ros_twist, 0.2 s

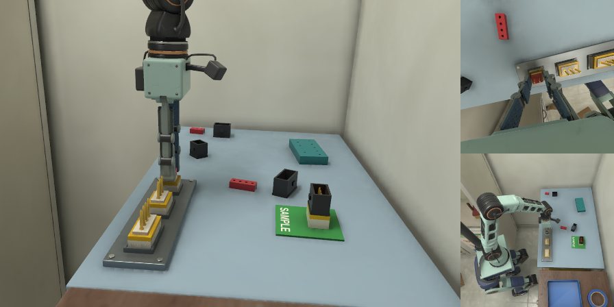R 420 84 59, 1 -1 -100, -35 -94 0, 32. Base. Camera 306 -566 301, 31 90 -32, 95 -31 4

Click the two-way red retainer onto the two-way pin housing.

twist: {linear: {x: 0.000, y: 0.000, z: 0.000}, angular: {x: 0.00, y: 0.00, z: 0.00}}
gripper: {position: 0.036}
cmd_vel: {linear: {x: 0.000, y: 0.000}, angular: {z: 0.00}}
